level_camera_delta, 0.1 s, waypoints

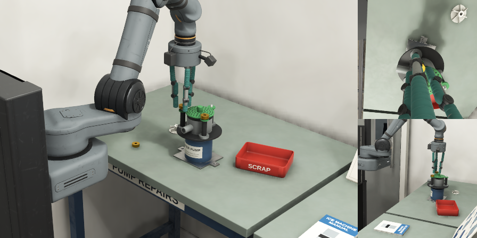R 28 731 1708, 0 100 0, -24 0 97, 33. Base. Camera 912, 1 42 91, 100 -2 0

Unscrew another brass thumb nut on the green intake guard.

R499500501500554500502 B500499500
